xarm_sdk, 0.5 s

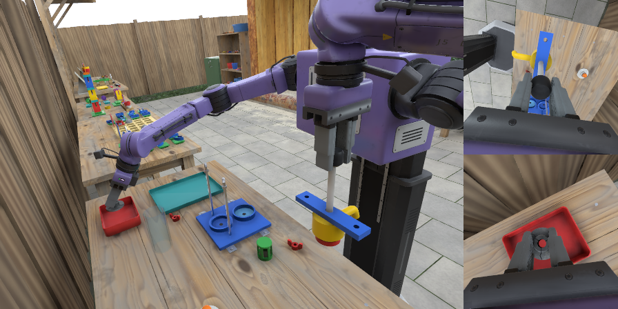R 750 -279 80, 56 -9 -83, -16 -99 0, 27. L 330 236 326, 0 0 -100, 99 14 0, 31. Base. Camera 616 547 525, -30 -86 -41, -92 37 -10
right.set_servo_cartesian([750.2, -279.4, 80.5, 179.9, -34.3, -9.0])
right.set_gripper_position(242)
left.set_servo_cartesian([329.6, 236.2, 325.9, -180.0, 0.1, 97.9])
left.set_gripper_position(280)
base.move(0.0, 0.0, 0.0)

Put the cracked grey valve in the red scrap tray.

right.set_servo_cartesian([746.2, -278.0, 32.4, 179.9, -34.3, -9.0])
right.set_gripper_position(0)
left.set_servo_cartesian([329.4, 236.1, 326.4, -180.0, 0.1, 97.9])
left.set_gripper_position(0)
